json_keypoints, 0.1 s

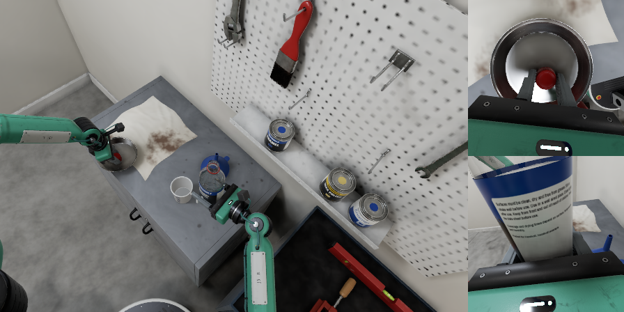R 553 244 218, -11 98 -17, 99 11 0, 65. L 446 612 33, 21 -10 -97, -43 -90 0, 33. Camera 306 2 1090, 40 26 -88, 69 -71 11
{"right": {"points": [566.4, 126.6, 238.3, 510.9, 239.2, 217.4, 595.4, 248.8, 217.8]}, "left": {"points": [421.3, 624.7, 150.1, 434.5, 588.4, 33.4, 457.5, 636.4, 33.3]}}

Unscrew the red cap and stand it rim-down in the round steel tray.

{"right": {"points": [567.1, 127.5, 239.5, 513.4, 240.3, 218.2, 594.1, 249.5, 218.6]}, "left": {"points": [419.6, 624.8, 143.3, 434.1, 591.2, 26.6, 454.6, 633.9, 26.4]}}
